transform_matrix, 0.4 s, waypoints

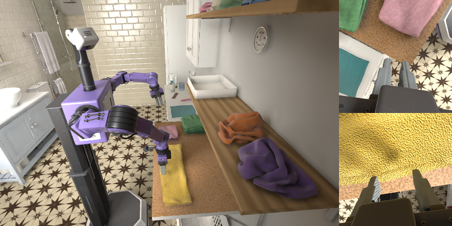R 407 -223 914, 0 1 -100, -7 -100 -1, 56. L 440 287 1072, 20 -6 -98, -96 -19 -19, 17. Base. Camera 375 -940 1647, 10 88 -47, 99 -13 -3
right matrix: 0.997 -0.073 0.000 0.407 -0.073 -0.997 0.007 -0.223 -0.001 -0.007 -1.000 0.914; gripper: 0.056
left matrix: 0.179 -0.963 0.202 0.440 -0.979 -0.195 -0.058 0.287 0.095 -0.187 -0.978 1.072; gripper: 0.017
base: 0.000 0.000 0.000

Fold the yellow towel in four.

right matrix: 0.997 -0.072 -0.002 0.445 -0.072 -0.995 0.075 -0.381 -0.008 -0.075 -0.997 0.917
left matrix: 0.180 -0.963 0.202 0.440 -0.979 -0.194 -0.056 0.285 0.093 -0.188 -0.978 1.072
